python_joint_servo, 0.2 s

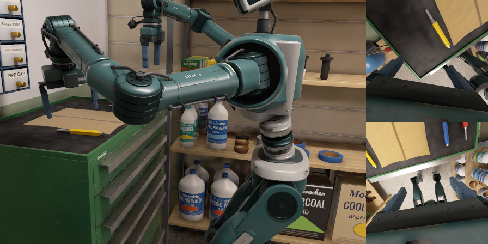R joints 121 26 -93 96 -61 97 -109, 411 -72 1170, 0 0 -100, 0 -100 0, 110. L joints 77 54 -55 89 91 -104 -10, 503 293 1069, 6 -23 -97, -71 -69 12, 110. Torso joints 408. Base. Camera 21 1012 1265, 23 -94 -26, -97 -25 3
right.servo_j([2.115, 0.453, -1.632, 1.673, -1.065, 1.696, -1.904])
right.gripper.move(0.110)
left.servo_j([1.350, 0.934, -0.962, 1.562, 1.591, -1.815, -0.173])
left.gripper.move(0.110)
torso.move(0.408)
base.move(0.000, 0.000, 0.000)

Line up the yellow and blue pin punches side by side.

right.servo_j([2.115, 0.457, -1.632, 1.676, -1.065, 1.696, -1.905])
left.servo_j([1.351, 0.933, -0.962, 1.563, 1.591, -1.816, -0.170])
base.move(0.022, 0.028, 0.024)
